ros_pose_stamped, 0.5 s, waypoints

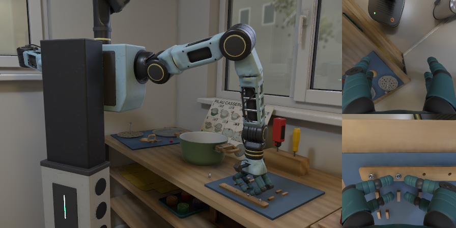R 141 -552 19, 0 0 -100, 48 87 0, 17, tips 19 -17 109, 19 16 109, -19 17 109, -19 -17 109. L 350 286 289, -1 0 -100, -30 95 0, 112, tips 19 66 131, 19 -66 131, -19 -66 131, -19 66 131. Base. Camera -799 -678 446, 89 42 -16, 42 -91 1
right_pose: {position: {x: 0.1413, y: -0.5518, z: 0.0190}, orientation: {x: 0.250, y: 0.968, z: 0.000, w: 0.001}}
right_gripper: {position: 0.0168}
right_thumb: {thumb_x: 0.0186, thumb_y: -0.0168, thumb_z: 0.1094}
right_index: {index_x: 0.0186, index_y: 0.0162, index_z: 0.1094}
right_middle: {middle_x: -0.0186, middle_y: 0.0167, middle_z: 0.1089}
right_ring: {ring_x: -0.0186, ring_y: -0.0170, ring_z: 0.1089}
left_pose: {position: {x: 0.3495, y: 0.2859, z: 0.2888}, orientation: {x: 0.153, y: -0.988, z: 0.000, w: 0.003}}
left_gripper: {position: 0.1117}
left_thumb: {thumb_x: 0.0186, thumb_y: 0.0661, thumb_z: 0.1310}
left_index: {index_x: 0.0186, index_y: -0.0661, index_z: 0.1310}
left_middle: {middle_x: -0.0186, middle_y: -0.0661, middle_z: 0.1310}
left_ring: {ring_x: -0.0186, ring_y: 0.0661, ring_z: 0.1310}
base: {forward: 0.0000, left: 0.0000, turn_left: 0.000}

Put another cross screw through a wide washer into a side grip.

right_pose: {position: {x: 0.1412, y: -0.5516, z: 0.0152}, orientation: {x: 0.250, y: 0.968, z: -0.001, w: 0.001}}
right_gripper: {position: 0.0071}
right_thumb: {thumb_x: 0.0186, thumb_y: -0.0118, thumb_z: 0.1094}
right_index: {index_x: 0.0186, index_y: 0.0112, index_z: 0.1094}
right_middle: {middle_x: -0.0186, middle_y: 0.0117, middle_z: 0.1089}
right_ring: {ring_x: -0.0186, ring_y: -0.0120, ring_z: 0.1089}
left_pose: {position: {x: 0.3492, y: 0.2860, z: 0.2888}, orientation: {x: 0.153, y: -0.988, z: 0.000, w: 0.003}}
base: {forward: 0.0000, left: 0.0002, turn_left: 0.000}
